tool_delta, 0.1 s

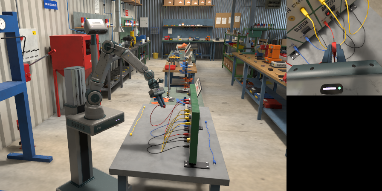R 132 520 1582, 40 82 -41, -71 0 -71, 12. Base. Camera 773, 0 28 96, 100 0 0

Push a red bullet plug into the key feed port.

R505451501515500478488 B500500500
